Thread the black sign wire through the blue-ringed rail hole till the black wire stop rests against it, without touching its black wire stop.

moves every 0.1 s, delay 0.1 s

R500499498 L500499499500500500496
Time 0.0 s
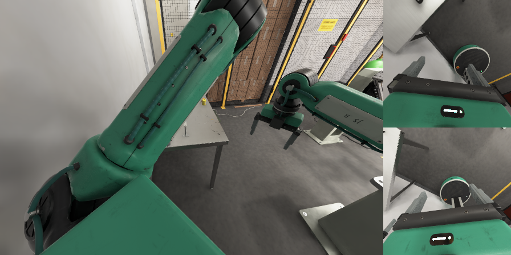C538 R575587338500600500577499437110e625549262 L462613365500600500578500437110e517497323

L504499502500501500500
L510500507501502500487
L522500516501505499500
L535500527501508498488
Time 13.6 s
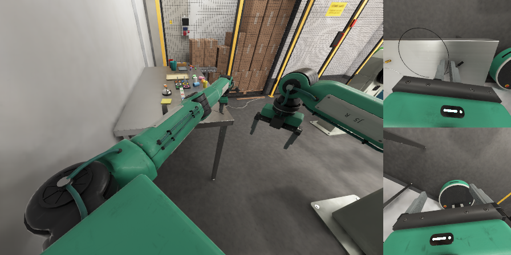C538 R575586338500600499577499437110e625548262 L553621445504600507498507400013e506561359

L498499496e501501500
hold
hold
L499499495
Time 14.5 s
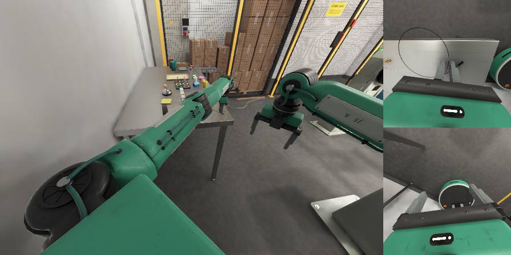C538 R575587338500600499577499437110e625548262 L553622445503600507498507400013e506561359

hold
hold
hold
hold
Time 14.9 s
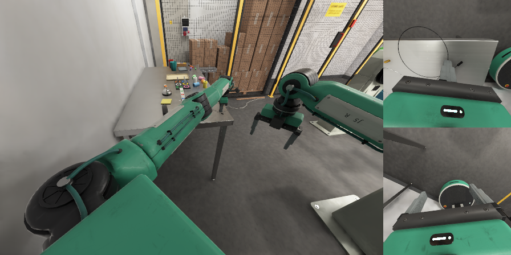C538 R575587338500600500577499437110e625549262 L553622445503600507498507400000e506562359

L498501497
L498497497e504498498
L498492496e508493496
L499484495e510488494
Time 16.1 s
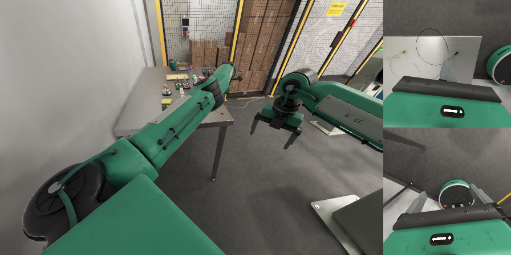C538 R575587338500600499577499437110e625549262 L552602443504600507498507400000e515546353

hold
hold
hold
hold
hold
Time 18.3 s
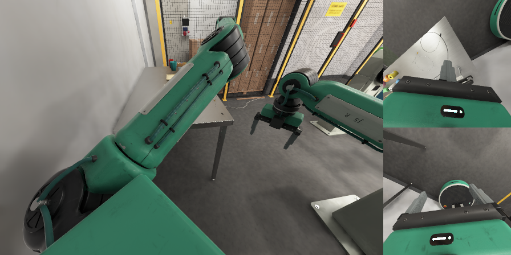C538 R575587338500600499577499437110e625548262 L537553428501600503430503429000e518511335

L484465491499541502500
L483470491499543501500
L483473491498544501500e484486502
L483474491499546501500e484486502
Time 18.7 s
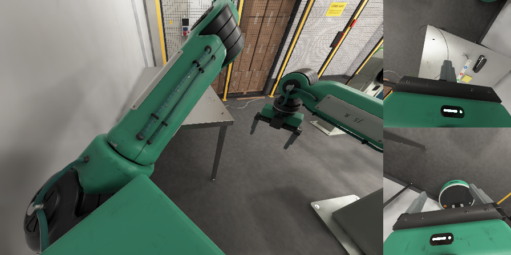C538 R575587338500600499577499437110e625549262 L530540425501600501401501483000e513504335

L483474492500546501500e485486500
L484474491500546501500
L485473491500546501500
L486475492500545500500
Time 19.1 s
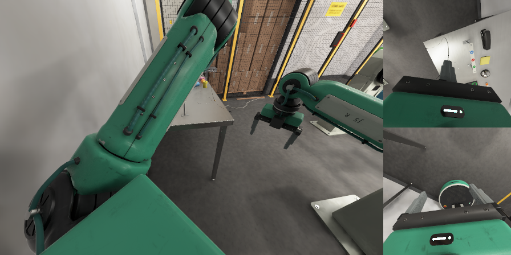C538 R575586338500600499577499437110e625548262 L524529422500600500413500549000e507496332

L487476494500544500500
L490479495499543501500
L493482496499541502500
L495486497498538505500
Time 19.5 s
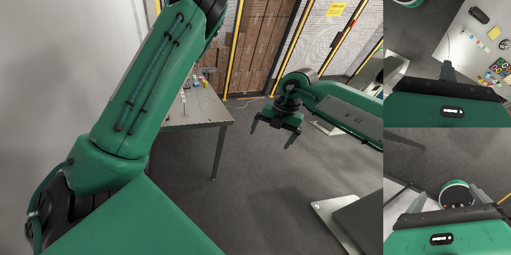C538 R575586338500600499577499437110e625548262 L520521421499600500452500588000e503493333

L495489498498535508500
L493493501498532512500
L489496504499528515500
L486497507501524519500
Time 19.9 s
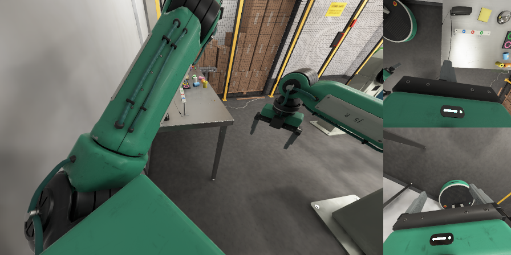C538 R575587338500600499577499437110e625548262 L516517422483598501505500600000e501497338

L482498509503520521500
L479497511505515522500
L475496514506510522500e513508498
L472496517507505522500e509511503
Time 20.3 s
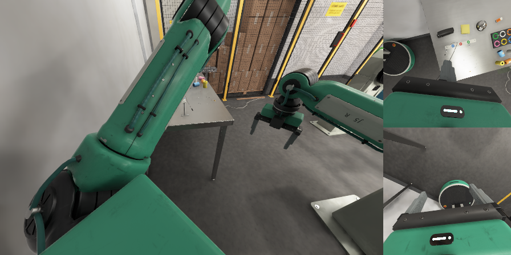C538 R575586338500600499577499437110e625548262 L509516427458590512527500596000e505500337

L469496520507502522500
L468497521507501521500
L468496522506500519500
L469496520506500516500
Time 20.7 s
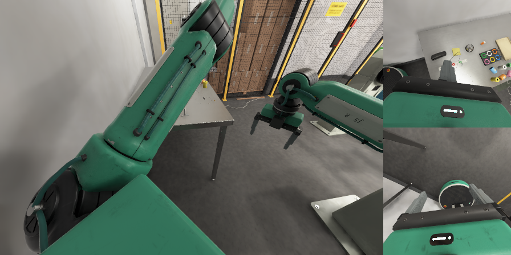C538 R575587338500600499577499437110e625548262 L495515437431569521530501595000e509506339

L469498520505500514500
L471501518504500510500
L474504517503500506500
L477507514
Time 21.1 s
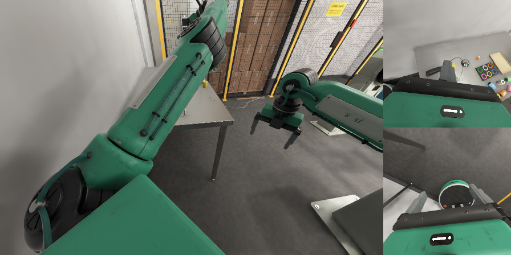C538 R575587338500600499577499437110e625548262 L484515445422558525530500595000e508510343

L481510512
L486511509500500501500
L489511506
L493510503
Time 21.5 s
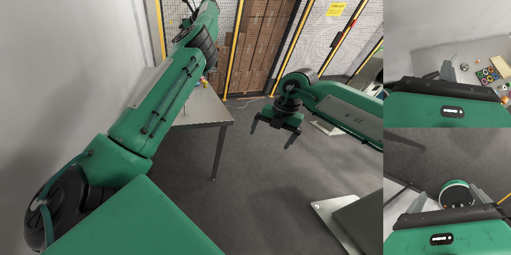C538 R575587338500600499577499437110e625548262 L476520451421556525530500595000e504513348

L495508501
L497506499501501500500
L498504498
hold
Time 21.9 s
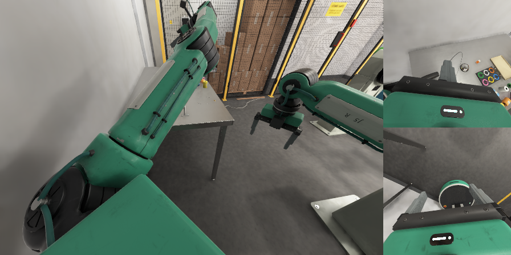C538 R575587338500600499577499437110e625548262 L474524452421556526531500595000e505514347

hold
hold
hold
L500499498
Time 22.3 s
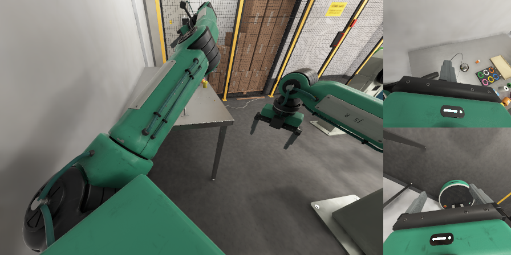C538 R575587338500600499577499437110e625548262 L474524452421556526531500595000e506514347

L501499498
hold
hold
L500498498
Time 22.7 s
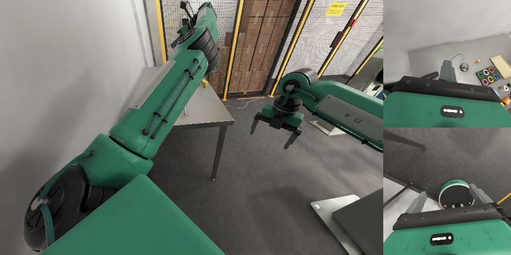C538 R575587338500600499577499437110e625548262 L475524452421556526531500595000e505514347

hold
hold
hold
hold
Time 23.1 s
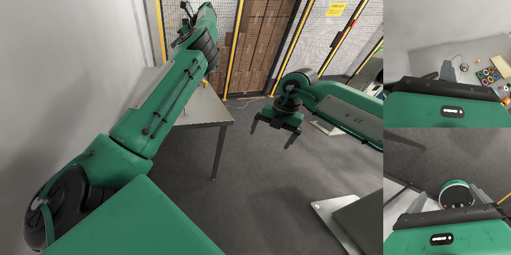C538 R575587338500600499577499437110e625548262 L475524452421556526531500595000e505514348

hold
hold
hold
hold
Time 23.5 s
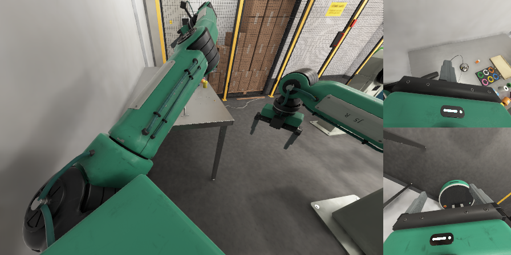C538 R575587338500600499577499437110e625548262 L475524452421556526531500595000e505514348

hold
hold
hold
hold
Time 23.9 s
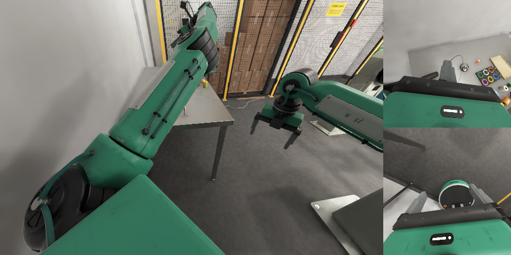C538 R575587338500600499577499437110e625548262 L475524452421556526531500595000e505514348

R503498494501500501500
R508496488502500503500
R515494478504500505500
R521492470506500507500
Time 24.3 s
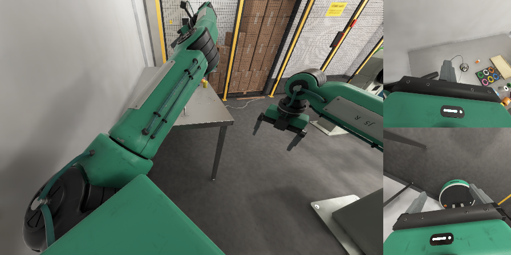C538 R577586335498600501577503437110e628549259 L475524452421556526531500595000e505514348

R524490464507500508500
R525489462507500509500
R526489461508500509500
R526489461508500509500
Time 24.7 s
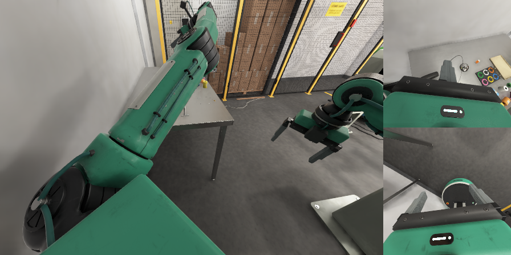C538 R589581319484598514576521438110e644555235 L475524452421556526531500595000e505514348

R526489461507500510500
R526489462507500510500
R525489464507500509500
R522490467506500507500
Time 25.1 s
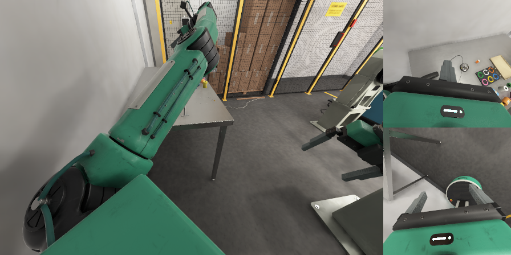C538 R600577303471592524572538441110e652561211 L475524452421556526531500595000e505514348

R516493475504500505500
R509495484502500504500
R504497493501500502500
R501499498
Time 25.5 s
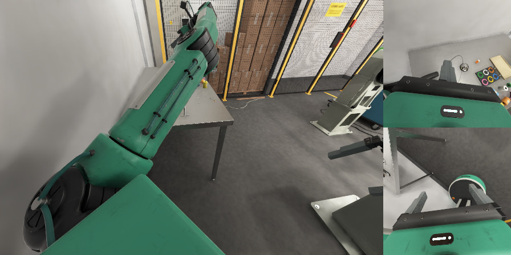C538 R605575296465589528569545443110e653563201 L475523452421556526531500595000e505514348

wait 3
R499499499
hold
R498498498
hold
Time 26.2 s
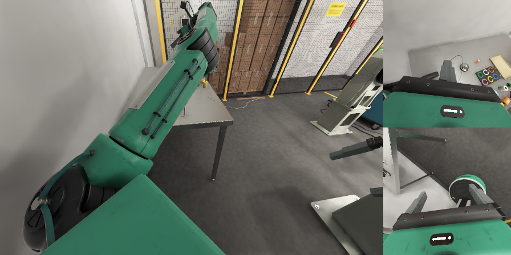C538 R605575296465589529569545443110e653563200 L475524452421556526531500595000e505514348

hold
hold
L503499495
L509499491
L516497486500500501500
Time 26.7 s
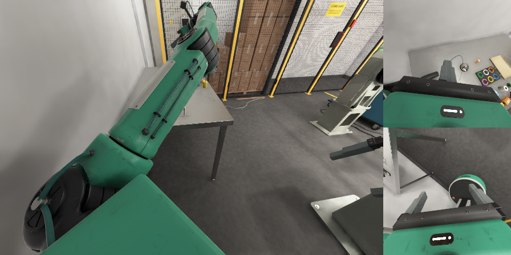C538 R605575295466589528569545443110e653563200 L475524452421556526531500595000e505514348

L521496482500499502500e514499488
L526490478501500503500
L529484476502500504500
L531478474502500505500
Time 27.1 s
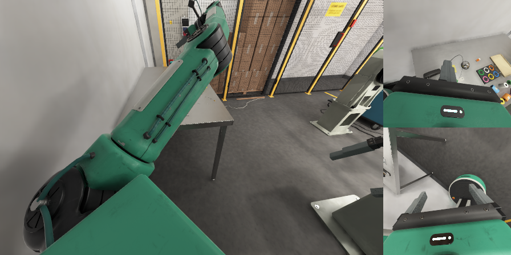C538 R605575295465589528569545443110e653563200 L484522445419553526531500595000e513512341

L531475475501500505500
R499499500 L528472476501499505500
L525470479502499504500
L519472483501500504500
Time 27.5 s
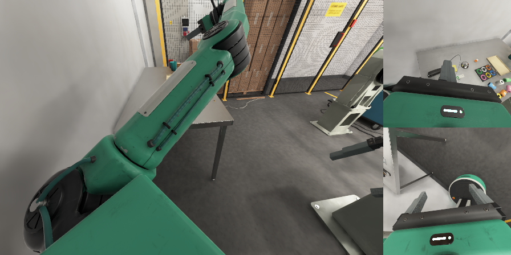C538 R605575295465589529569545443110e653563200 L497511436416546527531500595000e520511334

L513474487501500504500
L504478493501500503500
L495483499
L488489503
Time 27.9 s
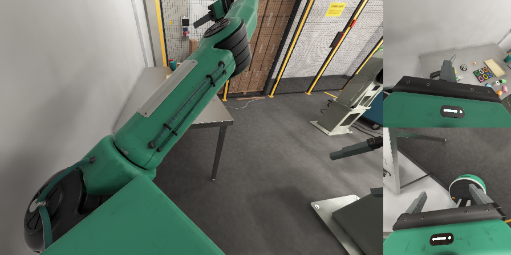C538 R605575296465589529569545443110e653563200 L504500431413541528531500595000e518510335

L483495504
L480498505
L478499506
L476500507
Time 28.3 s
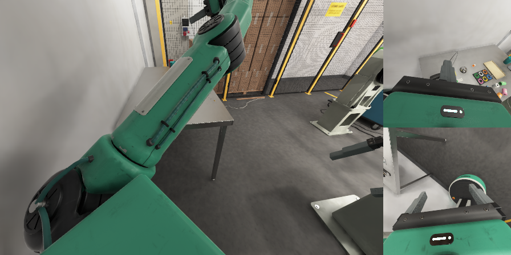C538 R605575296465589529569545443110e653563200 L499498432413541528531500595000e517509335

L474500508
L473500508
L473500508e490497507
Re500498500 L475500508500500501500e489498507
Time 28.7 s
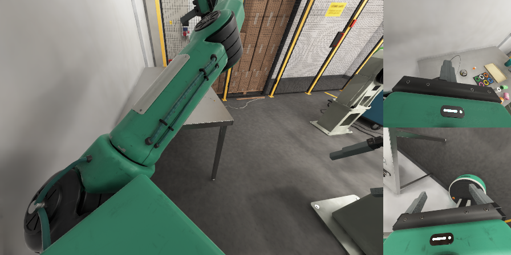C538 R605575296465589529569545443110e653563200 L487498437413541528531500595000e514507336

L476499508e490499508
L477499507
L479500506
L484501504
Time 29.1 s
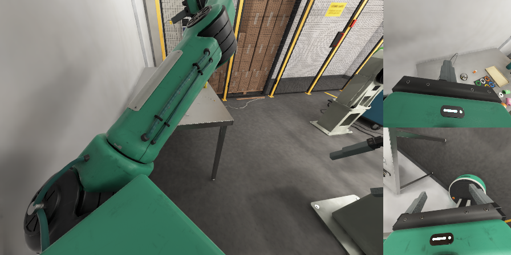C538 R605575296466589529569545443110e653562200 L479498440413541528530500595000e511505337

L488502503
L492508501
L495515500
L499522500
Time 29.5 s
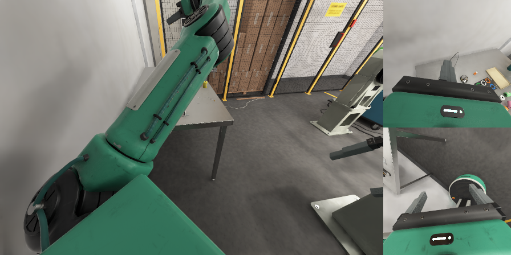C538 R605575296466589529569545443110e653562200 L474500442413541528530500595000e512506337

L500527499
L499533499
L499538499
L499543499
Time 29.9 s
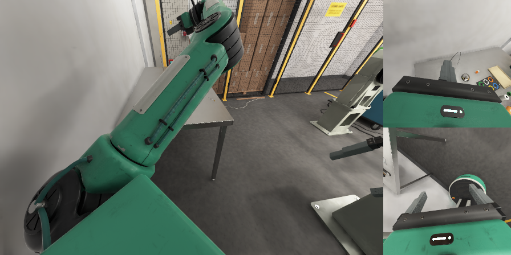C538 R605575296465589528569545443110e653562200 L473511442413540528531500595000e516509335

L499546499
L499548499e513518499
L500548499e511518500
L500548500501500499500
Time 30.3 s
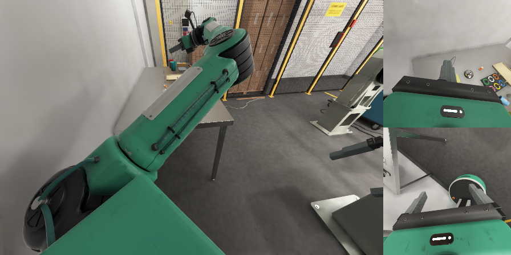C538 R605575296465589528569545443110e653562200 L473533442413540528530500595000e525517333

L502548502502500499500
L504546505504500499500
L507544507506500499500
L509540509508500499500
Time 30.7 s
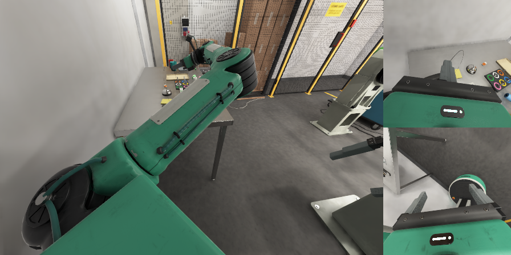C538 R605575296465589529569545443110e653562200 L475553443413540529530496595000e529528334

L511536510508500498500
L511530510508500498500
L510525509508500499500
L507518507506500499500
